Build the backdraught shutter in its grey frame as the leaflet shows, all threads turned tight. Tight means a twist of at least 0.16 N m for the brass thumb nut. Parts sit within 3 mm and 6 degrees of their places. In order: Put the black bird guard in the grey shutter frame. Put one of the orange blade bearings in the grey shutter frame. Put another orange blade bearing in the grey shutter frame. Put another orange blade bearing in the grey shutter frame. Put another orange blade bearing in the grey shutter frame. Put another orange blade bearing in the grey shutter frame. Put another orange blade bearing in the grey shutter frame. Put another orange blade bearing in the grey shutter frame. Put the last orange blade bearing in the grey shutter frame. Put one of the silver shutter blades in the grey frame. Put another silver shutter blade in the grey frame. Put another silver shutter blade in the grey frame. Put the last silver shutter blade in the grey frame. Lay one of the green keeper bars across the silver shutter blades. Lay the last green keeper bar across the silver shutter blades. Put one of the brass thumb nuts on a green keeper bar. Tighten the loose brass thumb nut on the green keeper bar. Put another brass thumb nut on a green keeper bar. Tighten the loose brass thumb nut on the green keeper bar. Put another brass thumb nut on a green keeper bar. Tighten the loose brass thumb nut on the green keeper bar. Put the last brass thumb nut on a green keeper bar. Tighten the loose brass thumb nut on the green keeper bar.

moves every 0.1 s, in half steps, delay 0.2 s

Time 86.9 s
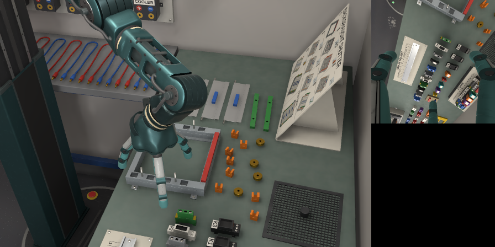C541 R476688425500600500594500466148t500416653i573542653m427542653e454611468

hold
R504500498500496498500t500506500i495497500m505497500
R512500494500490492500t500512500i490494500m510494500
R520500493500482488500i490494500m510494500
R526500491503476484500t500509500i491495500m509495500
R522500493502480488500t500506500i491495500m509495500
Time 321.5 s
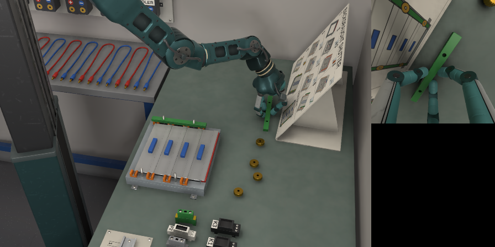C541 R555750547500600500402500522020t500480651i515509651m485509651e484670519

R500424500m503497498
R496416500500506500500i497497498m503497498
R492428497500518500500i497497498m503497498
R490452496500528500500i497497498m503497498
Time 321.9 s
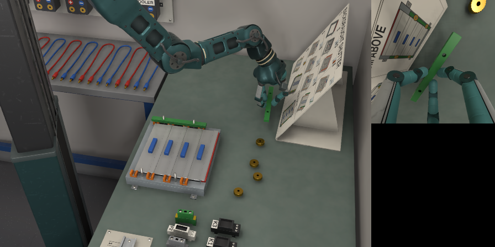C541 R554737547500600500403500522019t500480652i515508650m486508651e481672517

R489478498500534500500i497496498m503496498
R489494498499536502500t500508497i497496498m503496498
R488500497499536502500i497496499m503496499
R488500497500536500500i498496499m502496499
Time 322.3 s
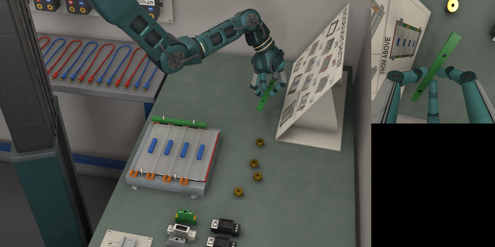C541 R552729546501600501410500543019t500480652i515508650m485508650e480672517

R486500496500536500500i498495498m502496498
R489500495499536502500i497495498m503495498
R489500495499536502500i498495498m502495498
R488500497500536500500i498495498m502495498
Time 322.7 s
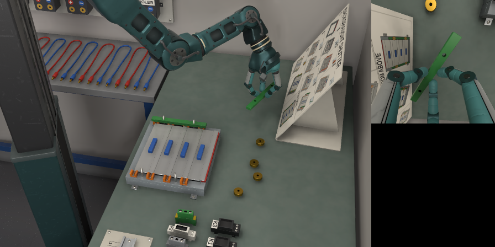C541 R549729545501600500425500566019t500480652i515508651m485508651e481671519

R486502496500536500500i498495498m502495498
R488500497499534502500i498495499m502495499
R488498497499534502500i498495499m502495499
R490500496500530500500i498495499m502495499
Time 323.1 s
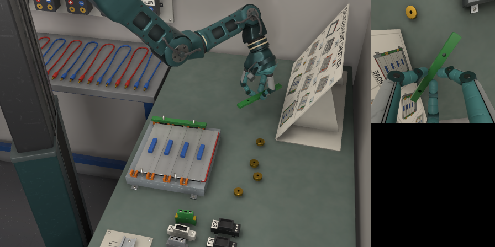C541 R547729545501600500446500584019t500480652i515508651m485508651e482670521

R492500497500522500500i498495498m502495498
R494500498499512502500i498495498m501495498
Ri499494498m501495498
R500500500500500500500i499495499m501495499
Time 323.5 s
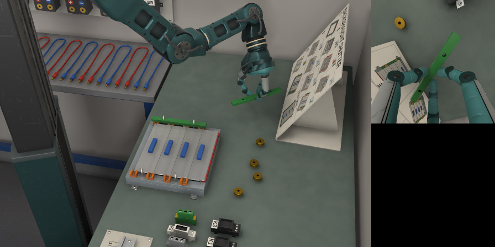C541 R545729544500600500463500593019t500480652i515509651m485508651e484668522

Rt500506497i495497497m506497497
hold
B498500498
B490500490
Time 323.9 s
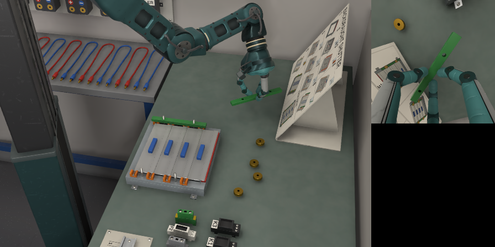C541 R544729544500600500464500593019t500480652i515508651m486508651e484668523

R500498500 B479500479
B468501468
R491494495501502498500 B458501460
B450502452
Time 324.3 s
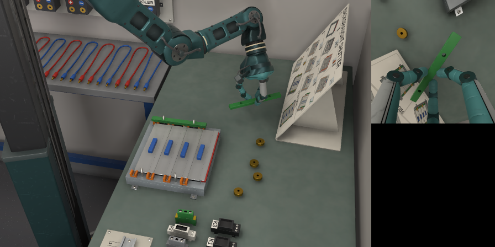C541 R542730538500600499468500595019t500480652i514508650m486508650e481668520

B443503444
B438503438
R500500500 B435504436
B434504433
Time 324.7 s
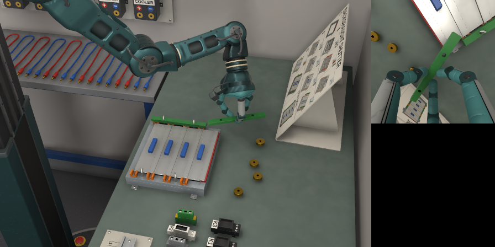C541 R525729515500600500484500599019t500480652i514508650m486508650e464668508

B435504434
R500498502 B437504438
B441503441
B447503447
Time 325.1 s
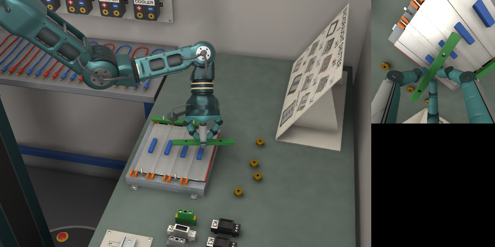C541 R499729491500600500505500600019t500480652i514508650m486508650e438668497

B455502454
B464502464
R504502500 B474501475
B485501485
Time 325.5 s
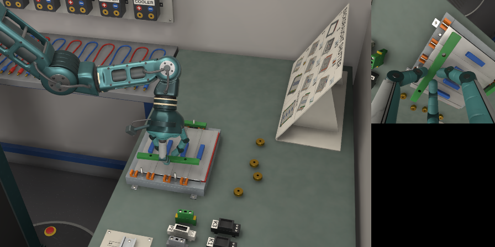C541 R476728477501600500520500598019t500480652i514508650m486508650e416668492

R506504502
hold
hold
hold
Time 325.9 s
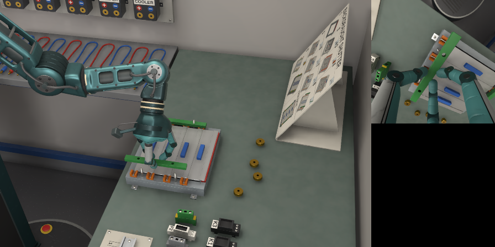C541 R470729475500600500523500597019t500480652i514508650m486508650e409668491

hold
hold
hold
hold
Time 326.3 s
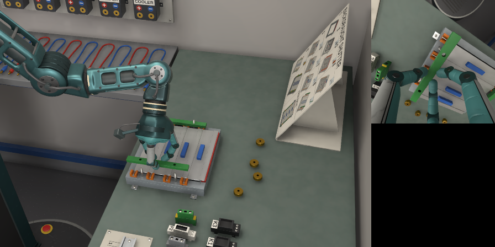C541 R471729475500600500524500597019t500480652i514508650m486508650e409668491

hold
R502510498496500500500 B500500500
R502518498494500502500
R500518498492500502500
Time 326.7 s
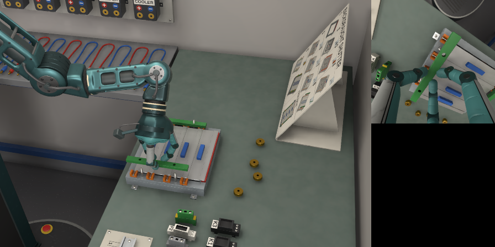C541 R471729474500600499524501597019t500480652i514508650m486508650e409668491

R502516498492500500500
R502510500
hold
hold
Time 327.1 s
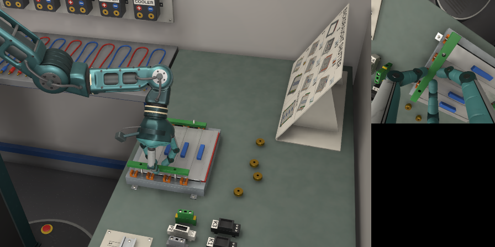C541 R471733474499600494524506597019t500480652i514508650m486508650e411667492

hold
R496502498
R496504498500502502500
hold
R502502498
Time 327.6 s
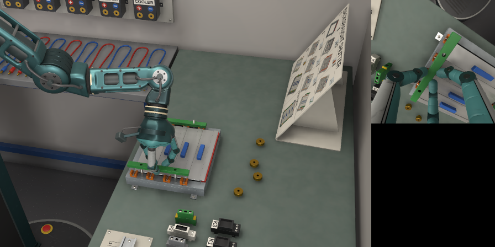C541 R471733474499600494524506597019t500480652i514508650m486508650e411667492

R500502498
R498500500
R496502502
R498502502
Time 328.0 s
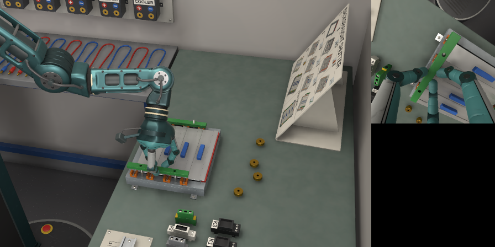C541 R471734474498600494525506597018t500480652i514508650m486508650e411666492

R500502502
R502502502
hold
R502502500
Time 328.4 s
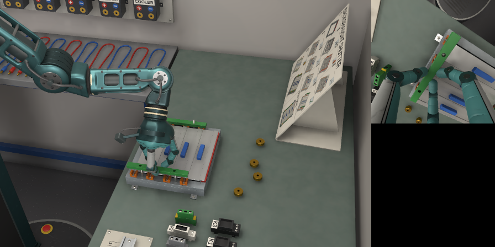C541 R471734474498600494525506597018t500479652i514508650m486508650e411666492

R500512498
R498522498
R498522500
R500518500
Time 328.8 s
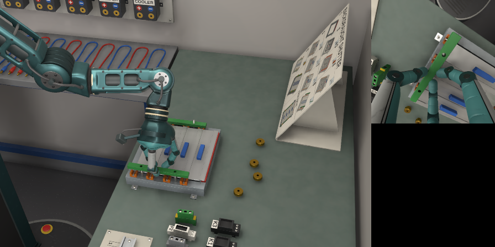C541 R471736474498600494524506597018t500479652i514508650m486508650e412666492

R500510500
hold
hold
Rt500504499i498499499m502499499
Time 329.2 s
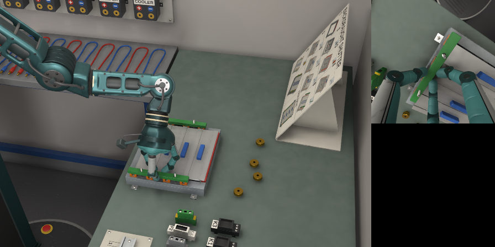C541 R471739474498600494524506597018t500480652i514508650m486508650e413665492

Rt500501500i499500500m501500500
Rt500499500i501501500m499500500
Rt500498500i502501500m498501500
Rt500498500i502501500m498501500
Rt500497500i503502500m497502500
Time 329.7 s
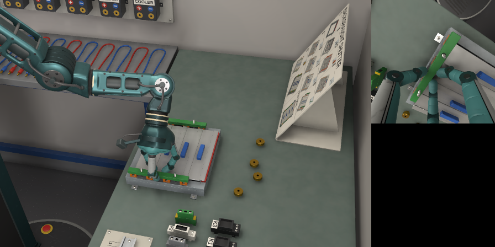C541 R471739474498600494525506597021t500478652i515509650m486508650e413665492

Rm497502500
Rt500499499
Ri503502501m497502501
Rt500499500i504502501m496502501
R502488500i504502502m496502502
R502468500500498500500i503502502m496502502
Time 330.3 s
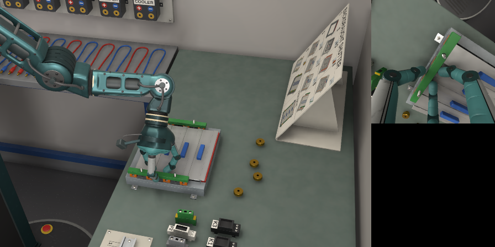C541 R471739474498600494525506597028t500475651i518510650m482510650e413665492

R502458502500490500500i502501501
R502456508502480500500t500499501i502501501
R504466512502472500500
R506484514502466500500
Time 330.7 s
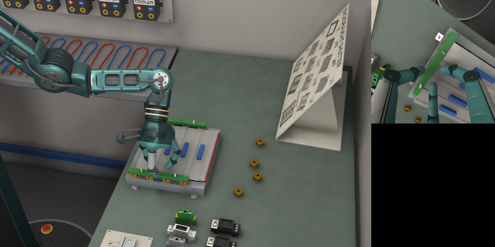C541 R471734474499600494522506597034t500474652i522513652m478513652e411667492

R508498514504464500500
R508502514504466500500
R508500512502466500500
R506500512502464500500
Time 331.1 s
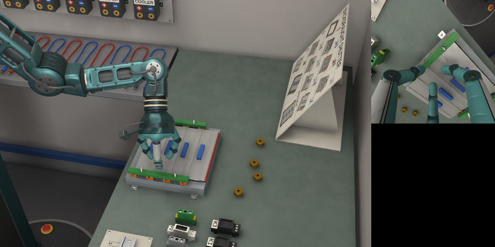C541 R473729477500600496498504600036t500473653i523513653m478513652e406670493

R506500514504466500500
R508500514504468500500
R506500510502472502500
R504500508502480502500
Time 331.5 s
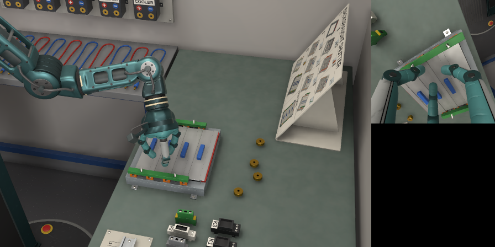C541 R474729480500600498472502596036t500473653i523513653m478513652e403672493

R504500504502488500500
hold
R500500500
hold
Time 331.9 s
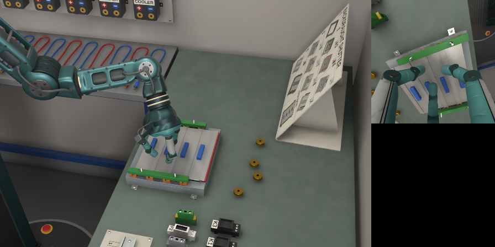C541 R475729482499600500457500590036t500473653i523513653m477513652e402672493

hold
B503500502
B511500507
B523500515
B534501523
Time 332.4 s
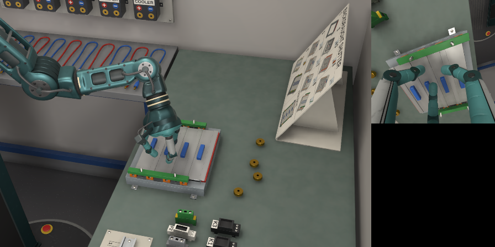C541 R476729482500600500456500590036t500473653i523513653m478513652e402673493

B545501530
B553501534
R506502500 B559502538
R502500502 B563502543
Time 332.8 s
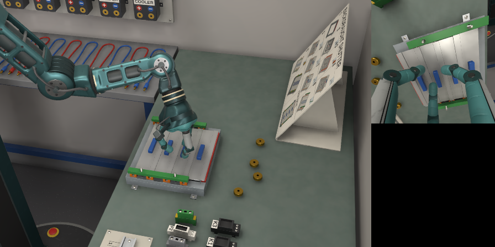C541 R489729486500600500450500587036t500473653i523513653m478513652e415673493

B564503544
B563503543
B561502540
B556502535
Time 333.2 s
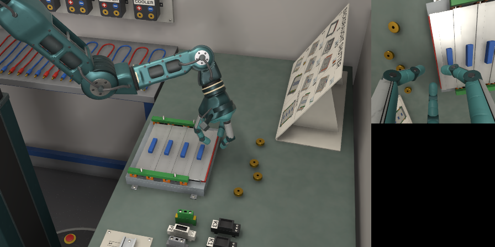C541 R515729496500600500440500580036t500473653i523513653m478513652e441673493

B548502533
B538501527
B527501517
R494496498 B515500510
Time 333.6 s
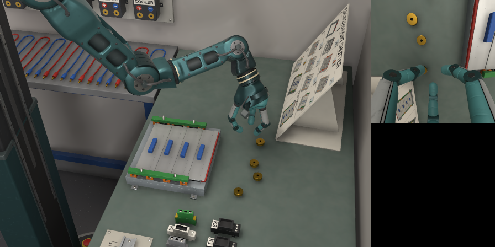C541 R538730508499600500431500572036t500473653i523513653m477513652e464673496

hold
hold
hold
hold
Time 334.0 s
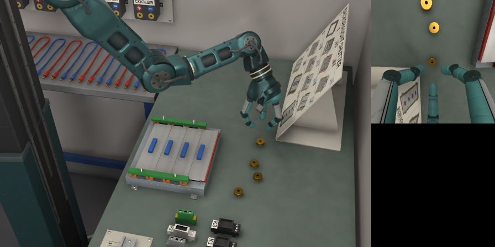C541 R545730511499600500429500570036t500473653i523513653m477513652e471673497

R502502501
hold
hold
hold
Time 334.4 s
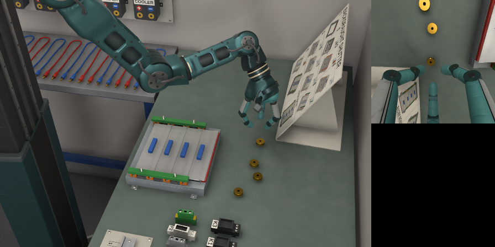C541 R544729511500600500429500570036t500473653i523513653m477513652e471673497

R501522498
R506550500500498500500
R506570500
R506576500501498498500
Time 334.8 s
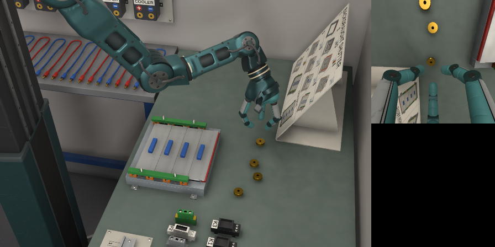C541 R544731511500600500428500570036t500473653i523513653m477513652e471672498

R503564499
R500542500
R498520499
hold
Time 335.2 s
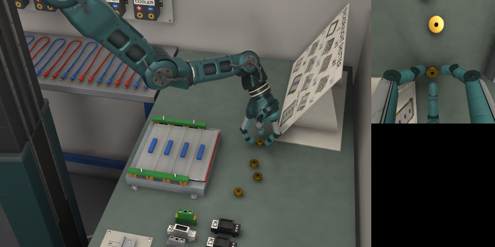C541 R545746511500600500427500569036t500473653i523513653m477513652e474671498

hold
hold
Rt500506500i495497500m505497500
Rt500512500i490494500m510494500
Rt500512500i489494500m510494500
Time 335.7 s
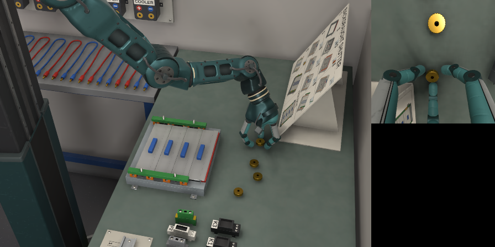C541 R545749511500600500427500569036t500473653i523513653m477513652e475670499

Rt500504498i494497498m505497498
Rt500505496i493496495m508496495
Rt500508494i489494492m512493492
R502490501t500508496i490494494m511494494
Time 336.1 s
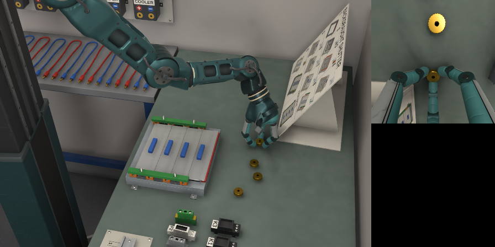C541 R545749511500600500427500569022t500481654i517510654m483510654e475670499

R500468500
R497442501500498500500
R491420503500494500500
R477422507500486500500
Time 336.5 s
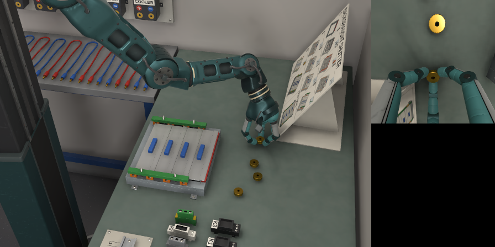C541 R545746511500600500427500569020t500481652i516509652m484509652e473671498

R456450511499476502500t500509496i489494494m512493493
R445476514499468502500
R442490517500464500500
R442496517500464500500
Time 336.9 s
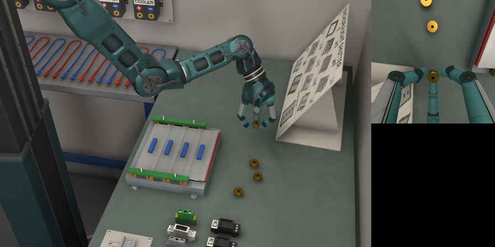C541 R540731513501600500421500561020t500482652i516509652m484509652e466676496

R443498515501464503500
R444498516501464503500
R446496516500464500500
R447496514500464500500
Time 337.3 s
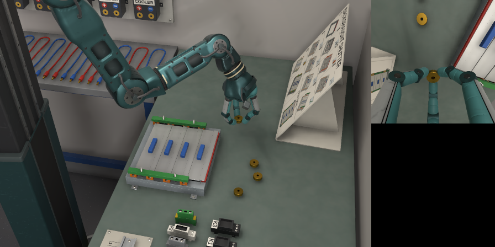C541 R527730516500600500407500537020t500482652i516509651m484509651e453681492

R447498514500464500500
R447498514500464500500
R447498514502466501500
R449496515501466503500
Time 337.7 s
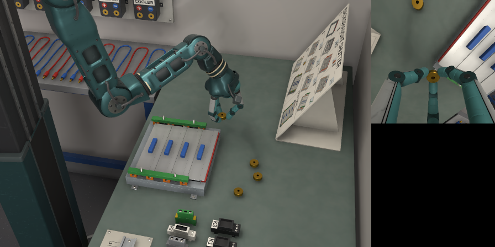C541 R516729520501600500401501510020t500482652i516509651m484509651e443684488

R451496514499464502500
R453498514500464500500
R454498512502466501500
R461498510502472501500
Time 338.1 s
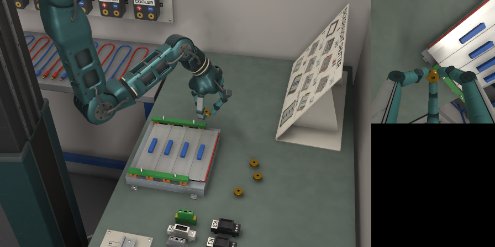C541 R504728523500600500401500483020t500482652i516509651m484509651e434685483

R472498508500480500500
R484500505500488500500
Rm511492494
hold
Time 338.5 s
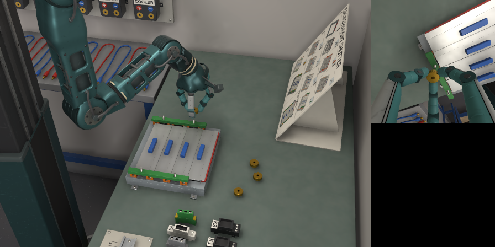C541 R496728525500600500407500463020t500482652i516509651m484509651e429686479

R500500500m511492494
Rm511492494
Rm511492494
R501500498m511492494
R502500492m511492494
R506502487499502502500i490493495m511492494
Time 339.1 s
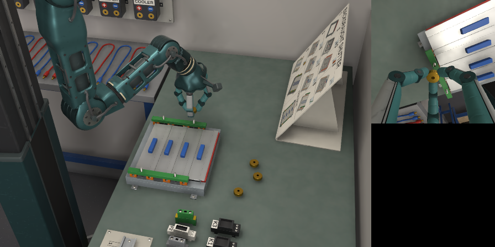C541 R495728525500600500408500461020t500482652i516509651m484509651e428686478

Ri490493495m511492494
R501500496i490493495m511492494
Ri490493495m511492494
R500500500i489493494m511492494
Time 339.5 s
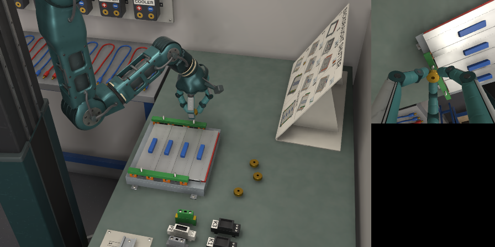C541 R496728524499600500408500462020t500482652i516509652m484509651e428686478

R500502500i489493494m511492494
R499510502i489493494m511492494
R499518502i490493495m511492494
R500522500501500498500i490493495m511492494
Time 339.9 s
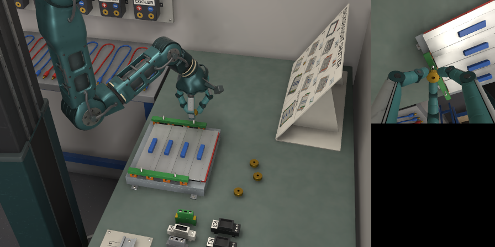C541 R496729524500600500408500462020t500482652i516509652m484509651e428686478

R500522500i490493495m511491494
R500514500i490493494m511491494
R502506501i490493494m511491494
Ri490493494m511491494
